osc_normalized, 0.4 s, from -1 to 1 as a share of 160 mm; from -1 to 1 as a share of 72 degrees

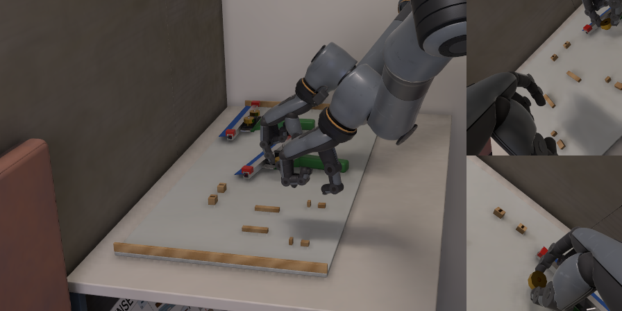R 627 -126 66, 0 2 -100, 100 0 0, 10, tips 16 27 124, 25 62 125, 6 44 65, -13 41 58. L 513 119 101, -1 -1 -100, -98 18 1, 30, tips 18 -15 108, 27 -78 109, 6 -44 75, -13 -40 67. Camera 238 1329 650, 30 -88 -36, -95 -30 -5

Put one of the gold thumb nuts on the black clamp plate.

[0.232, -0.436, 0.067, 0.001, -0.002, -0.252, 1.00, 0.000, 0.000, 0.000, 0.000, 0.000, 0.000, 0.000, 0.003, -0.006, -0.001, 0.008, -0.007, 0.000, 0.000, 0.000, 0.000, 0.000, 0.000, 0.39, 0.000, 0.000, 0.000, 0.000, 0.000, 0.000, 0.000, 0.000, 0.000, 0.000, 0.000, 0.000]
